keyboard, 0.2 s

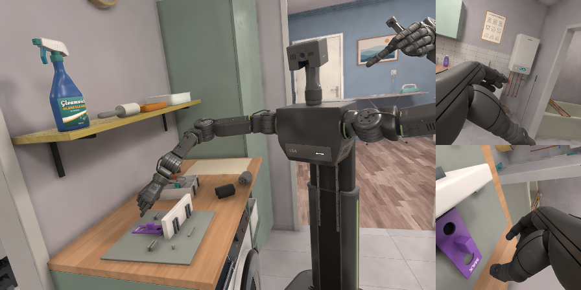R -325 422 859, -54 81 21, -28 6 -96, 27, tips 13 12 105, 13 66 105, 5 37 62, -8 34 55, -18 33 50. L 346 -22 544, -91 40 -12, 2 34 94, 81, tips 13 10 103, 18 -89 104, 3 -89 105, -11 -90 102, -24 -88 86. Base. Camera 521, -3 23 97, 99 12 0

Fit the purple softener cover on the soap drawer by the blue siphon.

R> d1 f13 w1 k1 x8 thumb 0 2 0 index 0 -3 0
